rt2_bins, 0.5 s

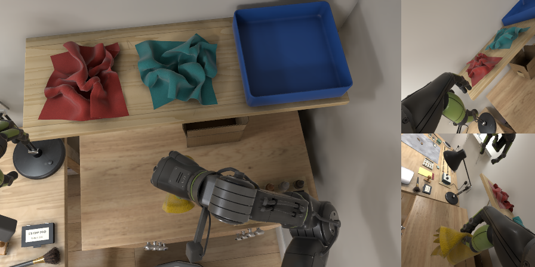R 425 -125 305, 17 -1 -98, 59 80 10, 3, tips 11 32 125, 25 48 125, 7 52 126, -10 43 56, -22 42 51. L 501 134 441, 21 -3 -98, -92 34 -21, 48, tips 15 -15 124, 24 -78 125, 6 -78 125, -9 -41 66, -21 -39 60. Base. Camera 277 -144 1044, 31 -8 -95, -22 -98 1

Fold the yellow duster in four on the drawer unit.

0 131 69 192 145 107 70 255 128 128 128 128 128 128 128 128 128 128 128 128 128 128 128 128 128 128 128 128 128 127 128 128 128 128 128 128 128 128 128 128 128 128 128 128 128 128 128 128
